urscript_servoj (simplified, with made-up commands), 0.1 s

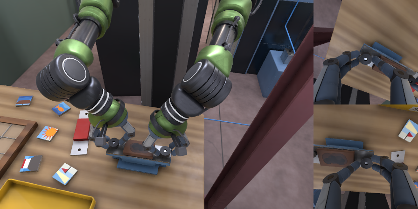R joints 7 3 84 39 -91 84, 478 -200 81, 0 -1 -100, -3 -100 1, 26, tips 0 -22 144, 12 21 146, -12 21 146. L joints -27 15 69 34 -62 117, 511 -60 78, 0 1 -100, 18 -98 -1, 29, tips 0 23 145, 12 -23 146, -12 -22 146. Torso joints 841. Base. Camera 788 -119 558, -68 7 -73, 7 100 4
right: servoj([0.1208, 0.0514, 1.4705, 0.6879, -1.5905, 1.4702])
right: rq_move(202)
right: set_thumb([0.000, -0.022, 0.144])
right: set_index([0.012, 0.021, 0.146])
right: set_middle([-0.012, 0.021, 0.146])
left: servoj([-0.4750, 0.2561, 1.2018, 0.6013, -1.0750, 2.0407])
left: rq_move(197)
left: set_thumb([0.000, 0.023, 0.145])
left: set_index([0.012, -0.023, 0.146])
left: set_middle([-0.012, -0.022, 0.146])
set_torso([0.841])
set_base([0.000, 0.000, 0.0000])

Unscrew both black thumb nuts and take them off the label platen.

right: servoj([0.1010, -0.0566, 1.5840, 0.6393, -1.2111, 1.9570])
right: rq_move(200)
right: set_index([0.012, 0.022, 0.146])
right: set_middle([-0.012, 0.022, 0.146])
left: servoj([-0.4434, 0.3812, 1.0220, 0.7030, -1.4188, 1.4881])
left: rq_move(194)
left: set_thumb([0.000, 0.024, 0.145])
left: set_index([0.012, -0.022, 0.146])
left: set_middle([-0.012, -0.024, 0.146])
set_base([0.000, 0.000, -0.0002])
